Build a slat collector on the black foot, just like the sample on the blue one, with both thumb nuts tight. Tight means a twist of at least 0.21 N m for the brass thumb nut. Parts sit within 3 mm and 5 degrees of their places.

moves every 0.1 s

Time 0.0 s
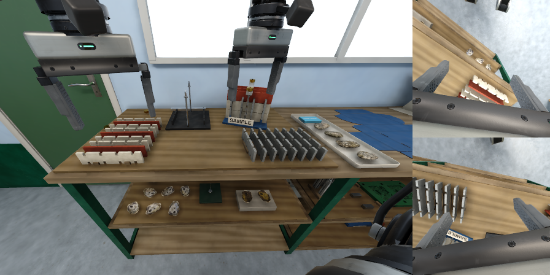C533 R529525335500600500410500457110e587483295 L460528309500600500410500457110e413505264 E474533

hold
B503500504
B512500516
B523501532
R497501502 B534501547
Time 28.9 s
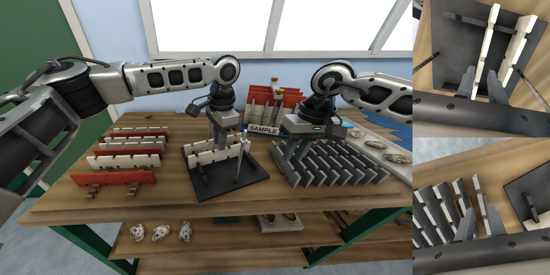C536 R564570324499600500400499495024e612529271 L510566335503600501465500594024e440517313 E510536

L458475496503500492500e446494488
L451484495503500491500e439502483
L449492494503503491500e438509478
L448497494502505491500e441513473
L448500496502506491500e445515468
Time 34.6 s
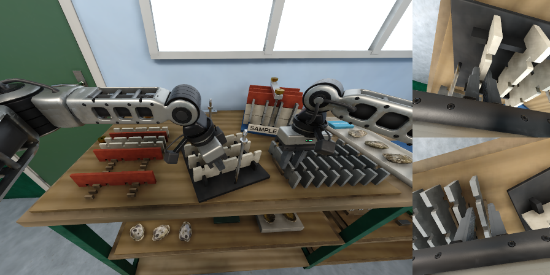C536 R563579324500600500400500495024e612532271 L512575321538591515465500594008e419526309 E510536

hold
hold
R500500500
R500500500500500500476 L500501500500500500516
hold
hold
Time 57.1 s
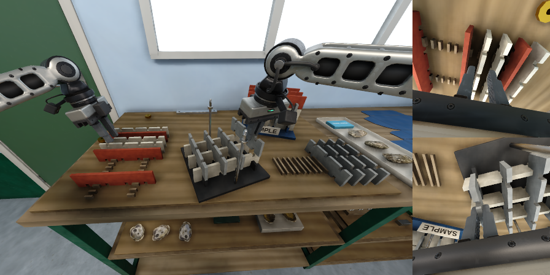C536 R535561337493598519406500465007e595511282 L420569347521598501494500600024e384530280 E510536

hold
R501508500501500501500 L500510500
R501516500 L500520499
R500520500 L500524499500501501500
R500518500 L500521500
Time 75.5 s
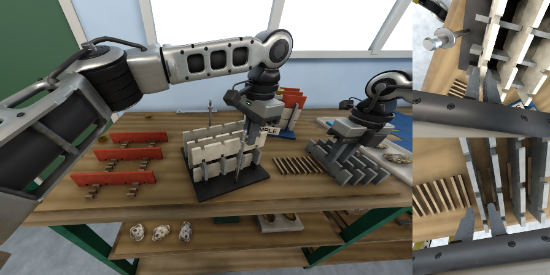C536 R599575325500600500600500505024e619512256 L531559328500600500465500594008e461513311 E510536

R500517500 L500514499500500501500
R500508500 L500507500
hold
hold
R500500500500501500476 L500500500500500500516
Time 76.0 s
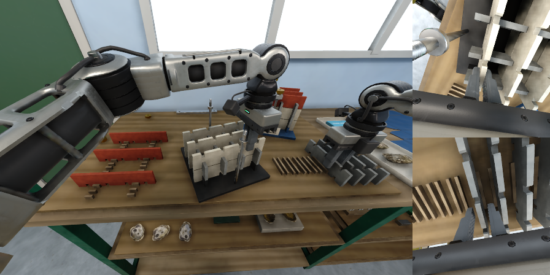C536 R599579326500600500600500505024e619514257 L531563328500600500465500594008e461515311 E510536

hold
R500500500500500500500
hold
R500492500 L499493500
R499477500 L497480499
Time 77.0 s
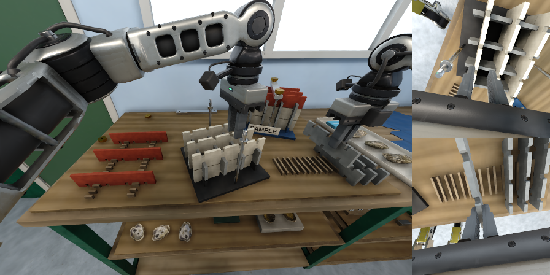C536 R589558325500600500599500513007e615505258 L517549325500600500466500594024e448509311 E510536

R459468499500493500500 L450496492500505500500
R457471499500493500500 L450500492499505500500
R457472499500493500500 L450503493499505501500
R456473500500493500500 L450505493500506501500
R455475500500493501500 L450506492500506500500
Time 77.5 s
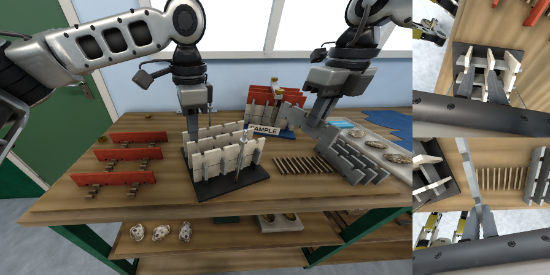C536 R566541325501600500597499526007e604496265 L490549321500600500476500597024e421511307 E510536

R454478499500493501500e473484512 L450508493499505500500e454510482
R453480498500494500500 L451509493499505501500
R452482498500496500500 L451509493500506501500
R451485498 L451511493500505501500
R451487498 L452513493500505500500
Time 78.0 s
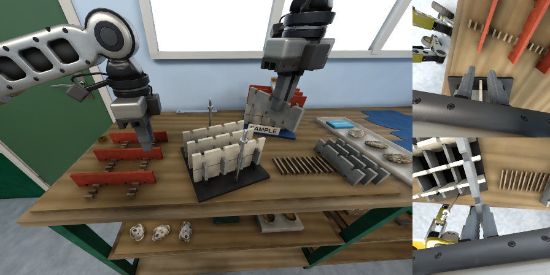C536 R540531324500600500594500534007e588488272 L463554317500600500486500599024e397519294 E510536

R450489498 L452514493499505500500
R449493498 L453517494499505501500
R449497498e461494509 L456521494500505501500
R450504499e462497508 L464524495500504500500
R452512498e464502509 L476526497
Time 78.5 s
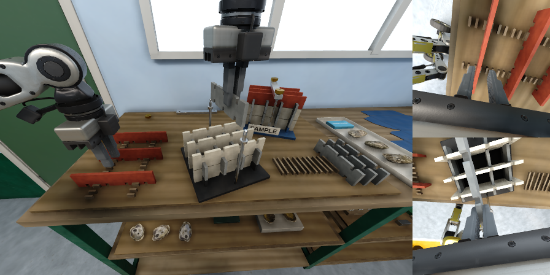C536 R512528323500600500594500534007e567485278 L439565314501600500495500600024e381528275 E510536

R459524499e471508510 L488520499
R468534499e480511510 L496509499
R479538499e489512509
R489535500
R496524500
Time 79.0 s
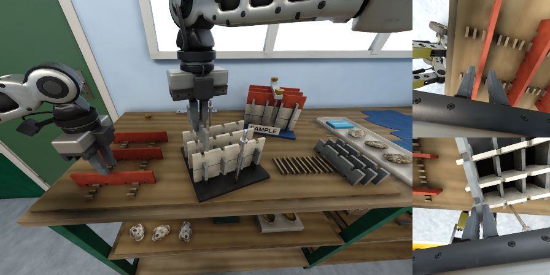C536 R497545322500600500594500534007e557490283 L436570313500600500495500600024e379529271 E510536

R499511500
hold
hold
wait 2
R501507500500499500500
R501516500
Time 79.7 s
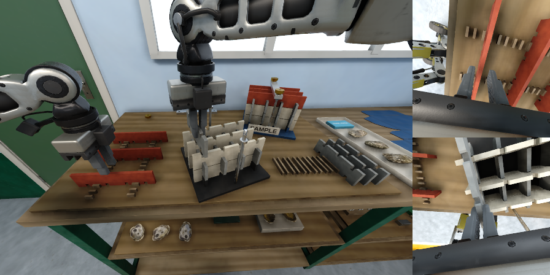C536 R496549322500600500594500535007e558492284 L436569313500600500495500600024e379529271 E510536

R501520500
R500518499
R500511500
hold
hold
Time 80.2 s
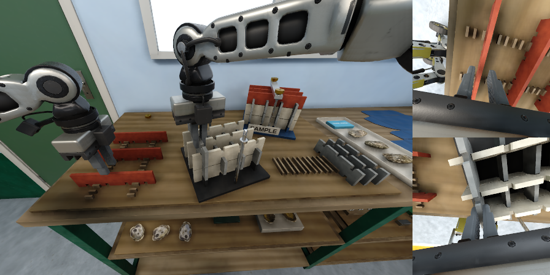C536 R497556322500600500594500535007e558494286 L436569313500600500495500600024e379529271 E510536

hold
R500499500500500500517
hold
R500498500
R500495500
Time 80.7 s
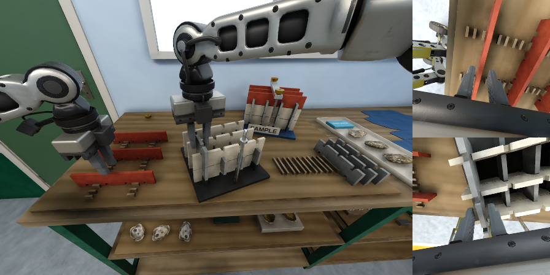C536 R497556322500600500594500535024e558494285 L436570313500600500495500600024e379529271 E510536

R501483500
R503470500
R509459500500501500500
R518455499500502500500
R530463499500503500500
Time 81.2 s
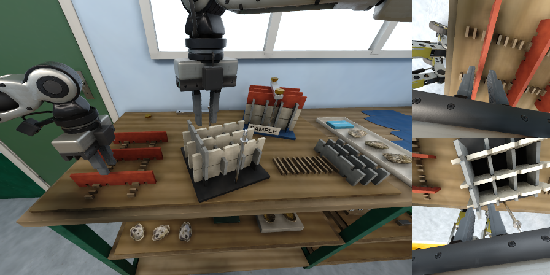C536 R502537322500600501594500533024e561489281 L436570313500600500495500600024e379529271 E510536

R541475498500504500500 L500500500
R549489498499504500500e538493486
R553499498499504500500
R554504498500504500500
R554505499500505499500
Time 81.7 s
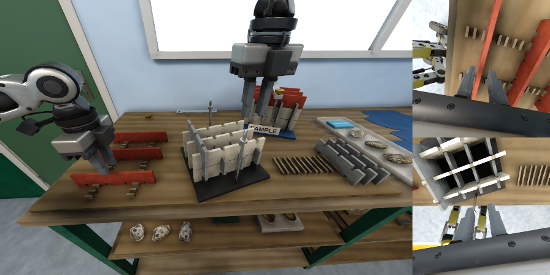C536 R530534321499600500597501526024e582486274 L436570313500600500495500600024e379529271 E510536

R554504499500505499500
R555504500500504500500
R555504501500504500500
R554504502499505499500e528508482
R554503503499505499500e524508483
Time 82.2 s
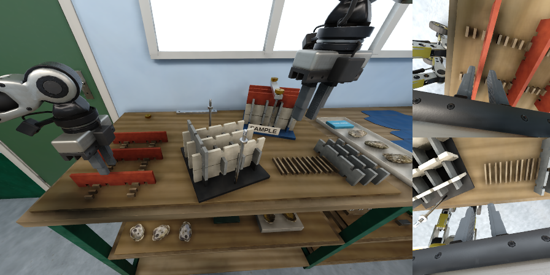C536 R560536321500600500599500517024e601491265 L436570313500600500495500600024e379530271 E510536

R554503503500504500500e523510484
R554504504500504500500e521512485
R554506505500505500500e517512488
R552512506500505499500e516514490
R550519505500504499500e515514492
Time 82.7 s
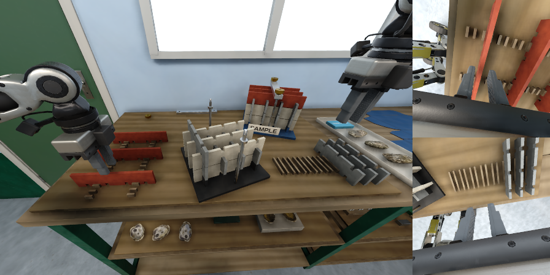C536 R589540324500600500600501509024e612498257 L436570313500600500495500600024e379530271 E510536

R545527504500503500500
R540535504500503500500
R531543504
R523548503
R515550501
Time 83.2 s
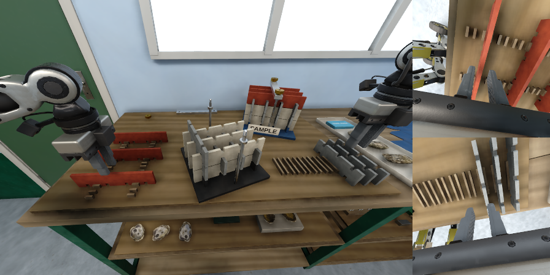C536 R607562326499600500600501505024e618508255 L436570313500600500495500600024e379530271 E510536

R509549501
R504543501e503512501
R501533500
R500517500
hold
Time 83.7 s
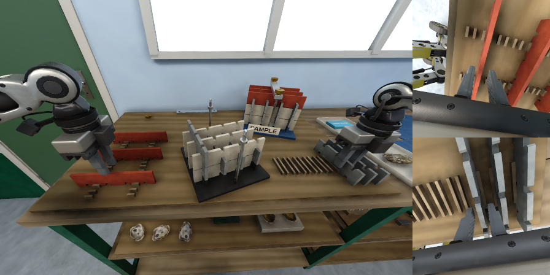C536 R608580326499600500600501506024e620515256 L436570313500600500495500600024e379530271 E510536

R500500500
hold
R500500500500500500476
hold
hold
hold
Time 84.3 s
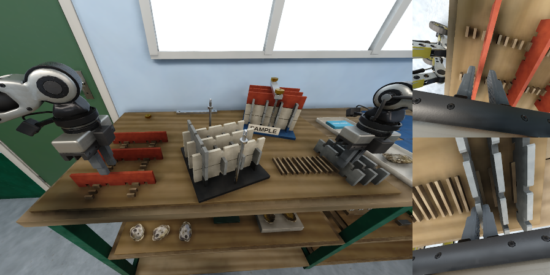C536 R608580326499600500600501505007e620515255 L436570313500600500495500600024e379529271 E510536

R500497500
R500483500
R498467500501499500500
R494455499501498500500
R489450497500497500500
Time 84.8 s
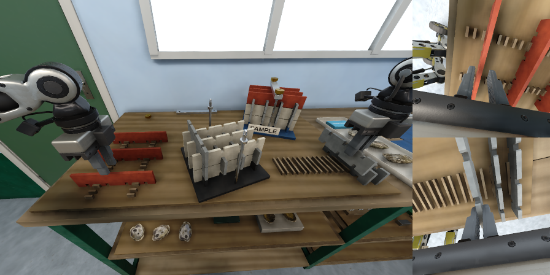C536 R607564325499600501600501507007e620511254 L436570313500600500495500600024e379529271 E510536

R482450495499497500500
R476452494499497500500e490478501
R470457492500497500500e489477501
R465461490500497500500
R460466489500497500500
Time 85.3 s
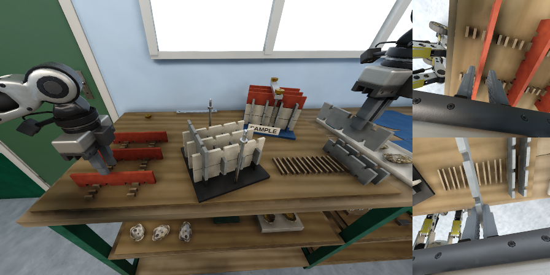C536 R591541321500600500599500513007e615500254 L436570313500600500495500600024e379529271 E510536

R457469489500497500500
R455473488500497500500
R453476488500497500500
R451480487500497500500
R451482488500496500500e479481507
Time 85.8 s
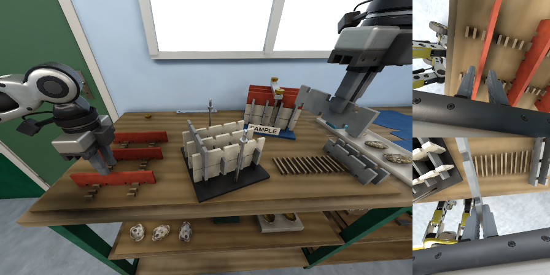C536 R566527314501600500598499519007e607491257 L436570313500600500495500600024e379529271 E510536

R450484490500497500500e476481508
R449485493500497501500e472483512
R449485501500497501500e467485516
R450485509500497500500e461487520
R450488515500497500500e457490522
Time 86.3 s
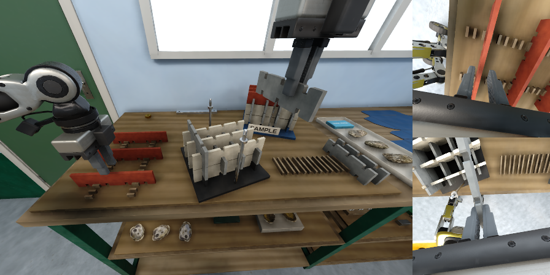C536 R538519315501600500597499525007e590482264 L436569313500600500495500600024e379529271 E510536

R451491519500497501500e454494522
R452499521500497501500
R455510520501497500500
R462525517501497500500
R471538514501497500500
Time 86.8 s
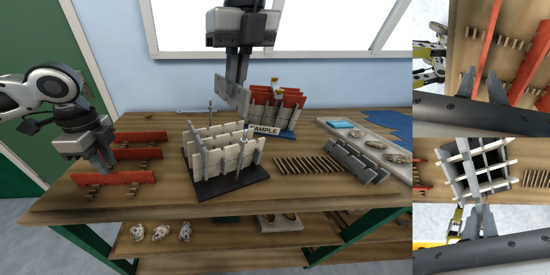C536 R514525325500600500595500530007e567483276 L436570313500600500495500600024e379529271 E510536

R481547510500497500500
R489549506500497500500
R495544503500497501500
R498534501
R500519500501499500500
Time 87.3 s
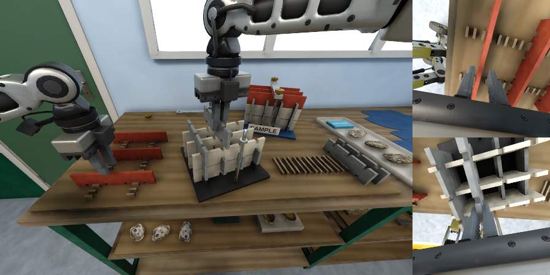C536 R510547327500600500594500535007e566491283 L436569313500600500495500600024e379529271 E510536

hold
hold
R500499500
R500501500
R500509500499500501500
R500517499e501504503
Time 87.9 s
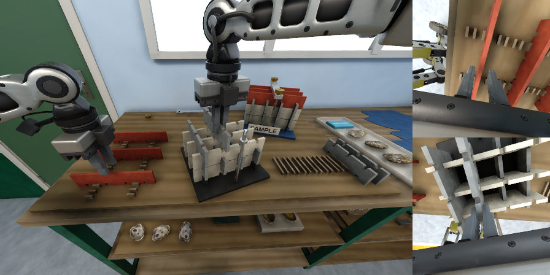C536 R510549327500600500594500535007e567492284 L436569313500600500495500600024e379529271 E510536

R500520500
R500518500
R500511500
R500504500
hold
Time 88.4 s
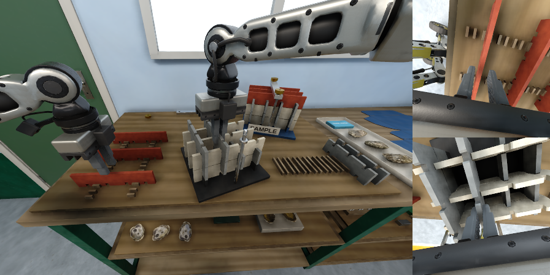C536 R510557327500600500594500535007e568494285 L436570313500600500495500600024e379529271 E510536

hold
R500501500500500500517
R500500500
R500499500
R500495500
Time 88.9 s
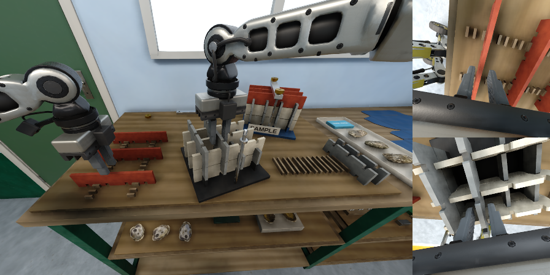C536 R510556327500600500594500535024e568494285 L436570313500600500495500600024e379529271 E510536

R501484500
R503472500
R509461500500501500500
R517458499500502500500
R529465499500503500500
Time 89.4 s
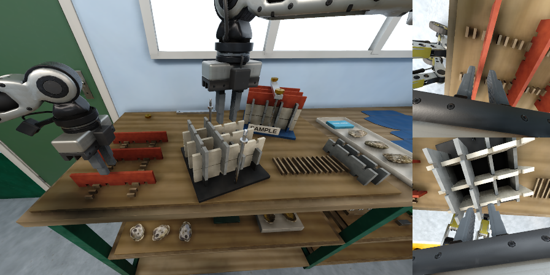C536 R515539327499600500594501533024e569489281 L436570313500600500495500600024e379529271 E510536

R540476499499504500500
R547488498499504500500
R551496498500504499500e535498484
R552501499500504499500e534501483
R551504499500503500500e533505484
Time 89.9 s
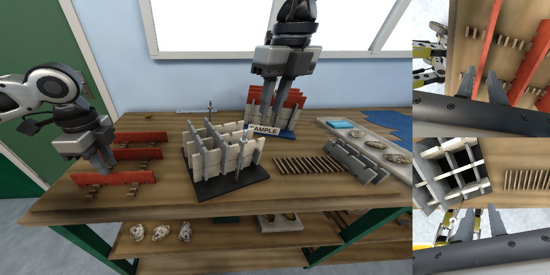C536 R542535326500600500597500526024e587488273 L436570313500600500495500600024e379529271 E510536

R551506500500503500500e532508484
R552506500500504500500e530508484
R552506500500504500500
R551507500500504499500
R551508500499504499500
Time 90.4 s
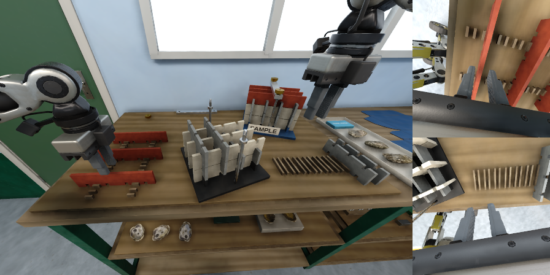C536 R570538326500600500598500519024e603493264 L436570313500600500495500600024e379529271 E510536

R551508500500504499500
R551508500500504500500
R551509500500504500500
R550513501500504500500e514510489
R548517501500504499500
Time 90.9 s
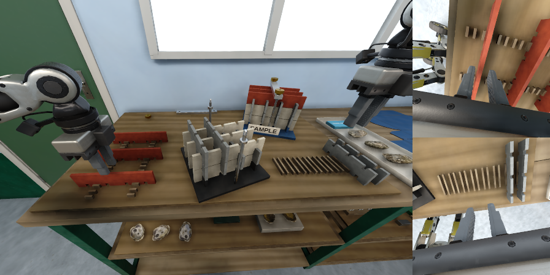C536 R597544326499600500599501511024e613500257 L436570313500600500495500600024e379530271 E510536

R545523501500504499500
R540531500500504500500
R533538500500503500500
R525543500500503499500
R516547500
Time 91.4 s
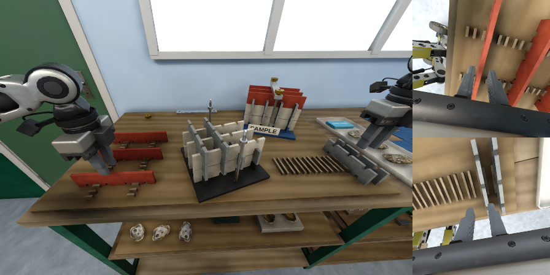C536 R616564326500600499600500505024e619509255 L436570313500600500495500600024e379530271 E510536

R509547500
R504539500e503511500
R501530500
R500516500
R500505500
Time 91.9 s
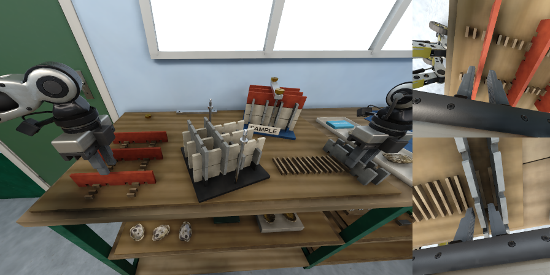C536 R617580326500600499600500505024e621515255 L436570313500600500495500600024e379529271 E510536

hold
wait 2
R500500500
R500500500500500500476
hold
hold
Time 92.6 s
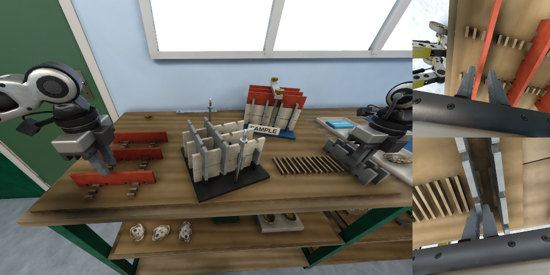C536 R617579326500600499600500505007e621515255 L436570313500600500495500600024e379529271 E510536

hold
R500492500
R499478500
R491465501
R480460501
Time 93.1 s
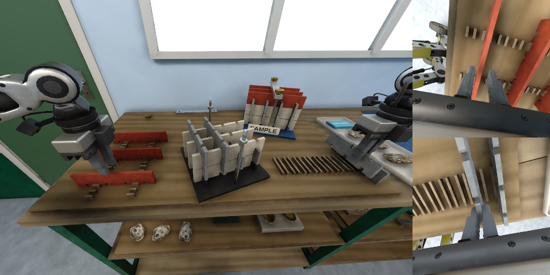C536 R615569326500600499600500505007e620512255 L436570313500600500495500600024e379529271 E510536

R469462502
R462467502
R457472503500499501500e487481508
R454476503
R453479503500496500500
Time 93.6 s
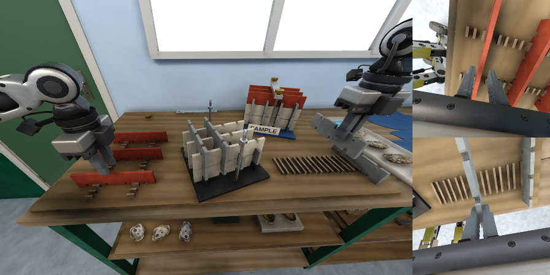C536 R592553328500600500600500506007e614503258 L436570313500600500495500600024e379529271 E510536

R452481503500493500500
R451482503500491500500
R451482503500490500500
R451484503500490500500
R450486503500490501500e475487515
